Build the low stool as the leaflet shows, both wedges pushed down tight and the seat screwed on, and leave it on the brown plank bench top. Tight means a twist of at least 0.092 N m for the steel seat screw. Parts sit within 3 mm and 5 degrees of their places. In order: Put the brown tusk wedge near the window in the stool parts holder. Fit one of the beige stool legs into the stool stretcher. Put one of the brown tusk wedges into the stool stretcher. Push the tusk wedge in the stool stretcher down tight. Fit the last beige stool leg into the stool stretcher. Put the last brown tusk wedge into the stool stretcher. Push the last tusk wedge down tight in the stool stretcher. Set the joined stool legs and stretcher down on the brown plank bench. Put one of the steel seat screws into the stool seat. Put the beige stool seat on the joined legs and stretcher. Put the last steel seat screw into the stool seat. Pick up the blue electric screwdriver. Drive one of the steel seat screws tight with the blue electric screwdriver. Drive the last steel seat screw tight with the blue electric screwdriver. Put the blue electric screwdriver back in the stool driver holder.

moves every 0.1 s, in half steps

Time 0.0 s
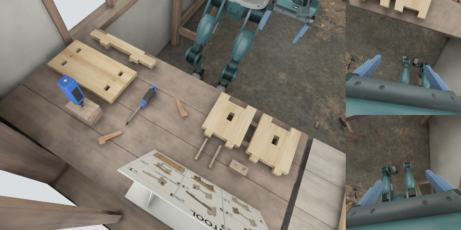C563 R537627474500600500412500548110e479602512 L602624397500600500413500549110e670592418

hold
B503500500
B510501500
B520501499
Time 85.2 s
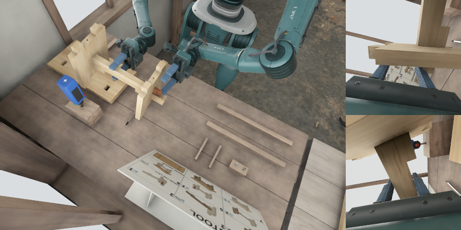C563 R459646363450500413497600501047e472643485 L503642349444500417497600502066e583606350

R504492500495500494490 L496516504502500500534
R504492498495500494490 L496516504502500500500
R506492497495500492490 L497516506
R506490497493500493490 L497514506
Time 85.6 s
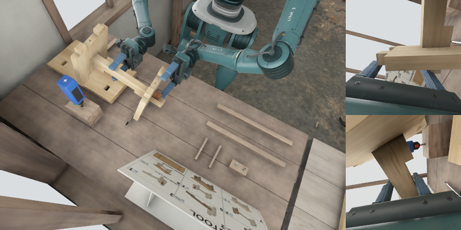C563 R459646363450500413497600502051e471643485 L502644349445500416496600502095e582608351

R508488497493500493490 L496512502
R506492499493500493490 L489504493
R506492499493500493490 L484504481
R506494499493498493490 L480502474
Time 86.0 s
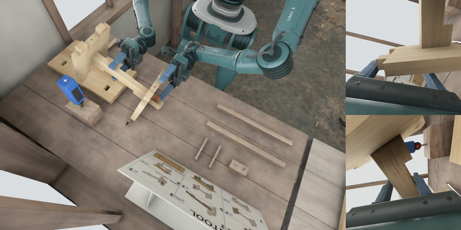C563 R458646363449499414496600502052e472643484 L500645347445501417497600502096e582608351

L482502474502500498480
L487504485
L493510495500500498471
hold
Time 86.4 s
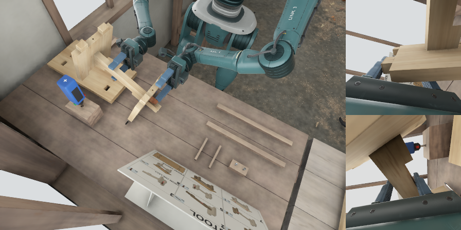C563 R458646363448500414496600503052e472643484 L499643343445499416495600502074e582607351

L496524502
L495532507e491506507
Le489506507
hold
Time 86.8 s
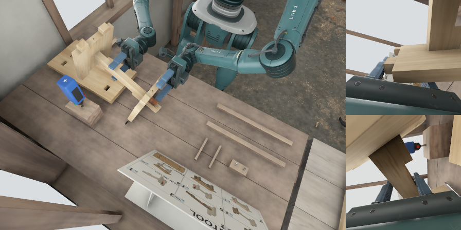C563 R458646363448500414496600503052e472643484 L499643343445500417495600503070e582606350

hold
hold
hold
hold
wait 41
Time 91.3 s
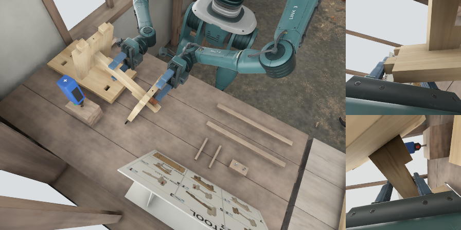C563 R458646363448500414496600503052e472643484 L499643343445500417495600504070e582606350

hold
hold
hold
hold
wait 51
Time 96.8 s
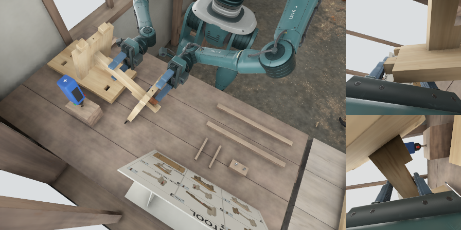C563 R458646363448500414496600503052e472643484 L499643343445500417495600503070e582606350

L495520507499500492508
L497510506
L496498504497500494500
L500490502
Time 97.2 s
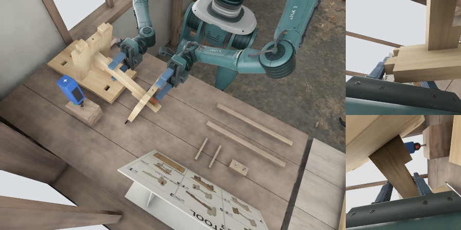C563 R458646363449500414497600502052e472643484 L499642344444502417497600504069e582606350

L514484497
L529482491
L541484490
R500496502498500498490 L551490491500500500528e536480481
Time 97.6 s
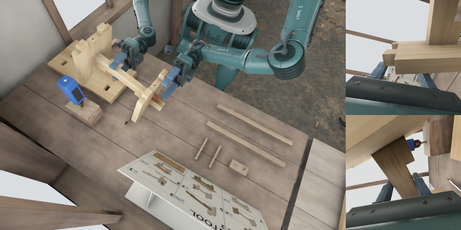C563 R459645363451499413499600500049e472643485 L505639343445502417498600503068e586603347

R500496500498500498490 L568498492e559496483
R502496500498500498490 L586506492498500500500e585514486
R502496500498500498490 L597520489e606528494
L601526487498502498500e613526502
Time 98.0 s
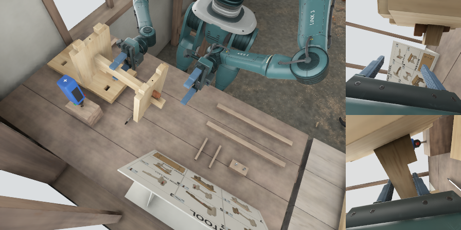C563 R459645363451499413500600500047e472643485 L521640341445501417498600503094e603605345

L597528485496502498500e609518508
L591526486496500498500
L573522487498500498500e573502511
L551516491e559506513
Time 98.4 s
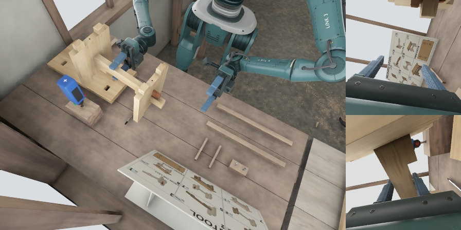C563 R459645363451500413500600500047e472643485 L540646338444501417500600501096e623607346

L528508495498500500500e535508511
L510502499498500500500
hold
hold
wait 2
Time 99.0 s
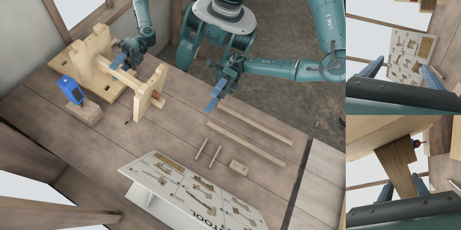C563 R459645363450500413500600500047e472643485 L542646337444500417500600500096e627608348

R516496495496500496500
R533496487493500495500
R550496477493498491500
R558496473491498491500
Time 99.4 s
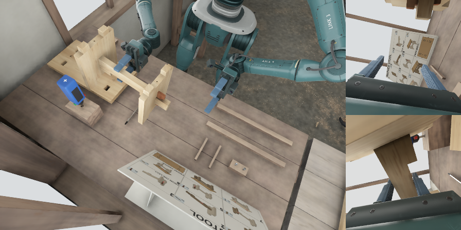C563 R465645360450499413503600497047e476646482 L542646337444500417500600500096e627608348

R564498472491498491500
R568500472491498491500
R568502470493498493500
R566504470495498494500
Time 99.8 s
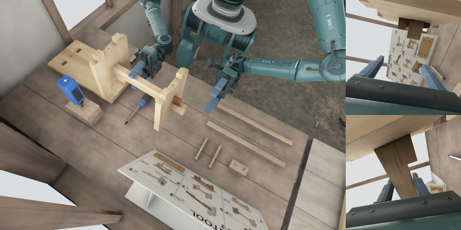C563 R477646355451498413508599493046e486650475 L542646337444500417500600500096e627608348

R564504472496498496500e535510465
R556504475
R546504480
R533502487498498496500
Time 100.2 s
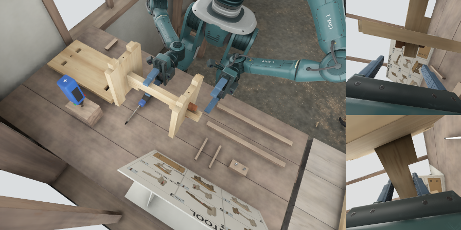C563 R490648349451497413510599492046e493652468 L542646337444500417500600500096e627608348

R518498494
hold
hold
R500496500
L498500498500500500494
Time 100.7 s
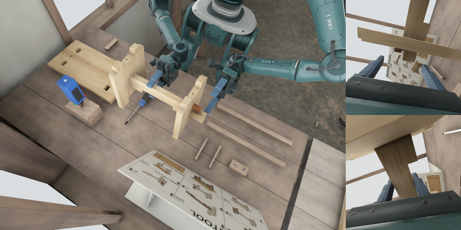C563 R492648348452498412511599491046e494652467 L542646337444500417500600500096e627608348

L485500489500500502500
L468498479
L463498469500500502500
L465498465
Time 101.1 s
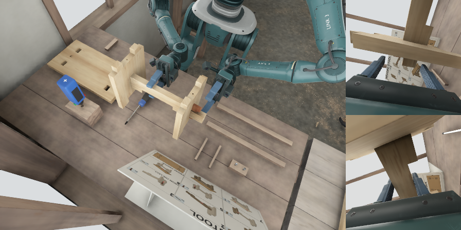C563 R492648348452498412511599491046e494652467 L538646334444500417499600500090e624608347

L471500465500500502500e477494494
L477498470500500502486e481492494
L486502483500500500500
L495502494500500500482
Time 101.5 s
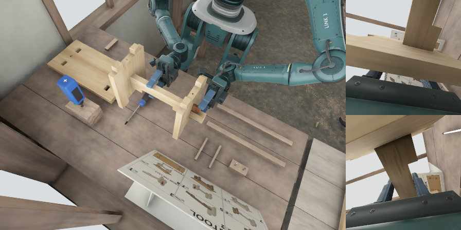C563 R492648348452498412511599491046e494652467 L532647327444499417498600500076e620607346

R500496502498500500500 L502502500
R500496502498500500490 L502502502
hold
L500502500
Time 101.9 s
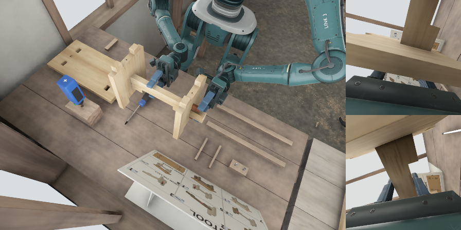C563 R492649348452498412511599491045e494652467 L532647327444499417498600500065e620607346

R500494500
hold
hold
L502500502500500498519
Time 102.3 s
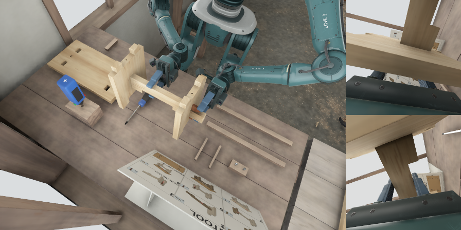C563 R492649348452498412510599492045e494652467 L532647327444499417498600500066e620607346

hold
hold
hold
L502498504
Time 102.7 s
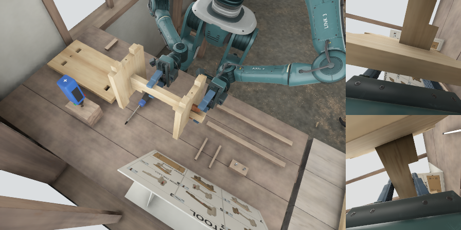C563 R492648348452497412511599491045e494652467 L532648327444499417499600500084e620607346

L514498521
L530500537500500500460
L548494538508496499460
L558486525518490498460e544484502
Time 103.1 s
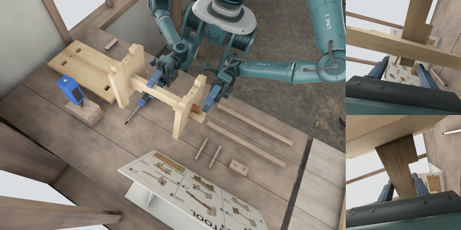C563 R492648348452497412511599491045e494652467 L539647333445503416499600504069e624608347

L562476494526484498460e552466499
R502498502 L557470467532482495460e558450499
R506514503500500500500 L558464451534480497467e564442502
R513532507504500502500 L562462450534478499500e565442508
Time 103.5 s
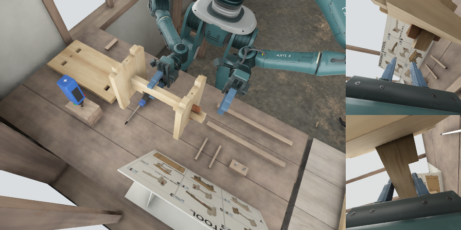C563 R493651348452498412510599492045e494652467 L552640326457524413500596526033e637598347

R512546505 L564460450532478501500e566442514
R508548503 L566458448530476503500e564446520
R502542502500500500500 L565460446530474503500e558450523
R500528502 L563466446529474505500e548456524
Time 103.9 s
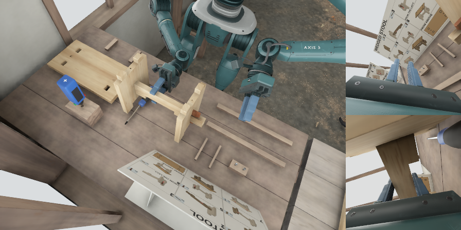C563 R494661348452499412509599494045e496652467 L565632315471543414492588547022e650587351

R500518500 L557482445529472507500
R500514500500500500521 L549500441529472507500
L543508442527472508500
R500504502 L541510444527472508500
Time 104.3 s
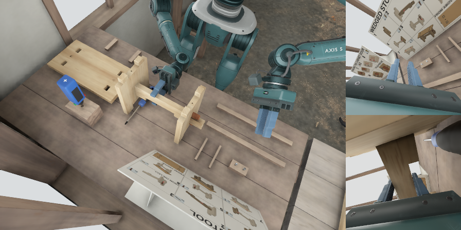C563 R494663348452499412508600495045e496652467 L574632305484557419479578559022e655582354

L539510444525470510500
L535512449525472510500
L528516455527472510500
L519522462527474510500
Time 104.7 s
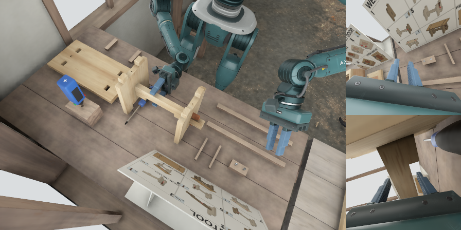C563 R494663348452499412509599494066e496652467 L581635294495571429461564566022e654581353

L500534480529476509500
L486548495531480507500e462500475
L476554504533480507500e455502474
L474554506533480507500e454512476
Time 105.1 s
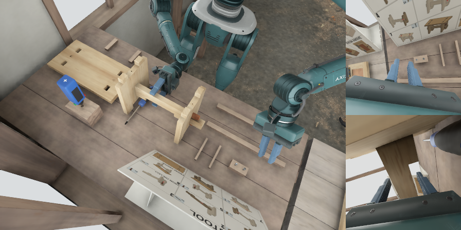C563 R494663349452499412509599494066e496652467 L579645292501586449445543571022e646581349

L474554506533478507500
L476554506533478507500
L476552506531478507500
L479552508529478507500
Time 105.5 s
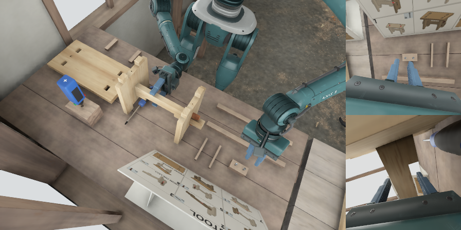C563 R494663349452499412509599494066e496652467 L574657293503596471432523569022e636586344

L483550508529476507500
L489550507529474507500
L493550507527474508500
L495544507523474508500
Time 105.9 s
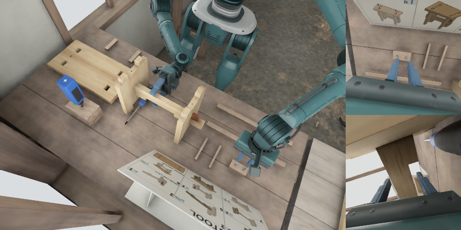C563 R494663349452499412509599494066e496652467 L572668294502600492419506558022e628591343

L498534504518478504500
L500524504512484503500
L500514502506492501500
hold
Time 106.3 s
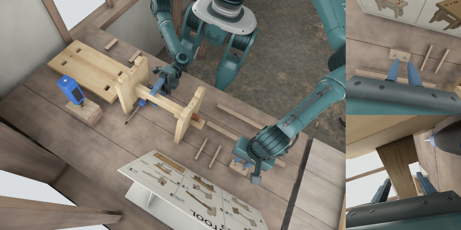C563 R494663349452499412509599494066e496652467 L572672295500600500413500550022e625595343

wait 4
L500500498
hold
L500500498
hold
hold
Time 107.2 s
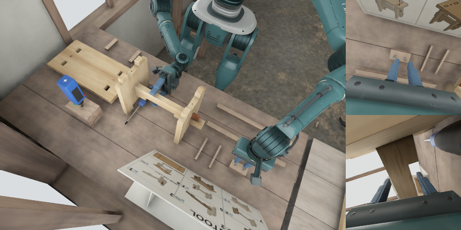C563 R494663349452499412509599494066e496652467 L572672295500600500413500550022e624595343

hold
Re477494490
Re458488482
R498498498e452484478
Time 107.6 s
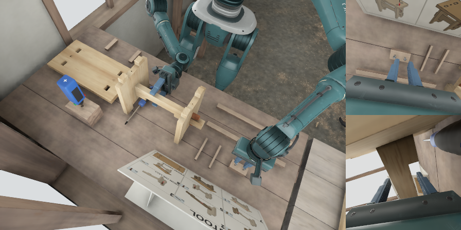C563 R494663349452499412509599494066e492651465 L572672295500600500413500550022e624595343

Re458484476
R505498512500500500534e469488491 L498506502
R515500533e485498515 L494518505502502500500
R531502557e500506540 L492528505
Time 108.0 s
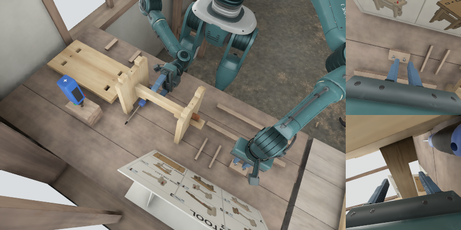C563 R496663353452500412509599495081e485649464 L571675295500600501414500551022e623595343

R545502578e507508556 L496532502
R553500592e508506566 L500532502
R553498598498500500500e499500558 L500528502
R523496592e473488551 L500520500500500500478
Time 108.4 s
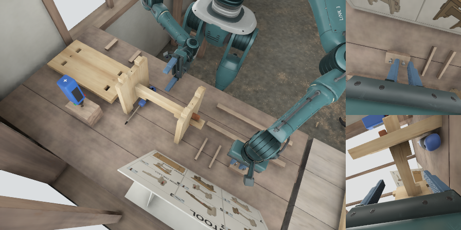C563 R506663370452500412509599495100e486650476 L571680296500600501414500551022e621598343

R467490581496500500500e443474555
R424486569e425460561 L500504500
R407484563496500500500e421450563
R405482559e425442561
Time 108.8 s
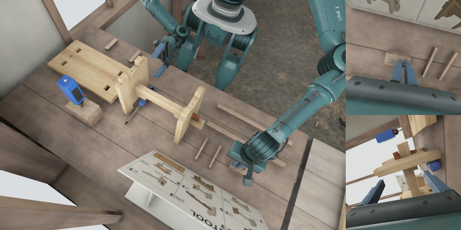C563 R492661387452498412510599493100e472642488 L570682296500600501414500551008e620599343

R403484559500498504500e425432559
R405488559505496506500e429422555
R403490561507496507500e432414552
R405492561511496509500e438406546
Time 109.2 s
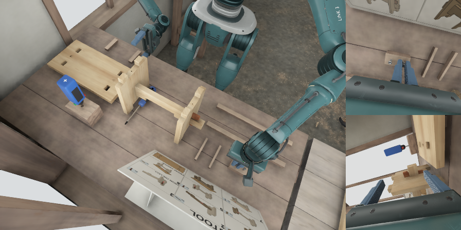C563 R472658400455500411506600497100e457626500 L570682296500600501414500551008e620599343

R405494561515494513500
R405496561517494512500
R405500561517492514500
R407508561519494514500
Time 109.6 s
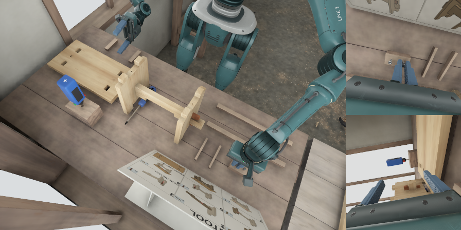C563 R452658412460507409496599509100e446604508 L570682296500600501414500551008e620599343

R411518560519496510500
R428536549512504501500
R454558528501516488500
R479564508494520480500
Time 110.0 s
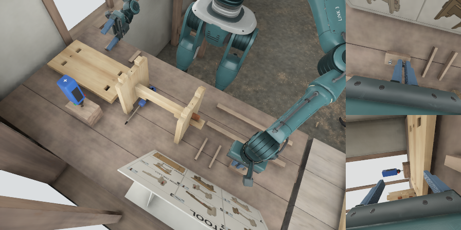C563 R439667421455513412500599515100e445597510 L570682296500600501414500551008e620599343

R490552499492518483500
R496530498495512490500
R500514500
R500504500
